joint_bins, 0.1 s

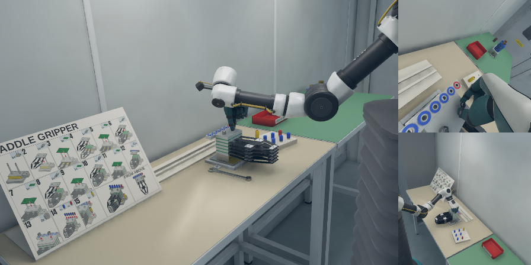R joints 37 6 63 -33 -105 92, 520 -389 979, 1 0 -100, -24 -97 0, 2, tips 13 35 124, 16 57 125, 7 45 63, -10 42 56, -22 42 51. Torso joints 463. Base. Camera 383 853 1394, 20 -92 -33, -98 -19 -7

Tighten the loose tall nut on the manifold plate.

129 128 127 128 127 128 0 129 129 127 128 128 128 128 128 128 128 129 128 128 128 128 128 128 128 128
